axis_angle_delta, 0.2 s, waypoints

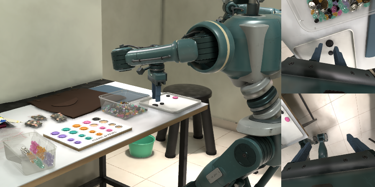R 352 -298 221, 0 0 -100, -5 -100 0, 110. L 432 89 45, -1 0 -100, 92 -40 0, 35. Base. Camera -876 1333 602, 72 -63 -29, -66 -75 1

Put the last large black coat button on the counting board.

right position: 0.0 0.0 0.0
left position: 0.4 0.1 0.0; rotation: -0.26 -0.47 0.84 0.9
base: 0.0 0.0 0.0
